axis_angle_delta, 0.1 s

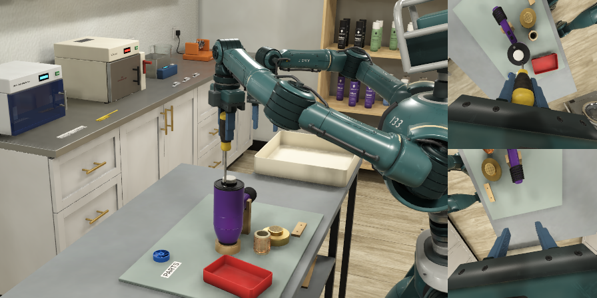R 493 -258 1114, 0 -1 -100, 100 -8 0, 52. L 530 44 1178, 1 0 -100, -67 75 -1, 29. Base. Camera 143 1372 1622, 27 -90 -33, -96 -29 2

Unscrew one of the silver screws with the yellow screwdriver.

right position: 0.1 0.0 0.0
left position: 0.0 0.0 -0.4; rotation: 0.00 0.00 1.00 28.0; gripper: 0.1
base: 0.0 0.0 0.0
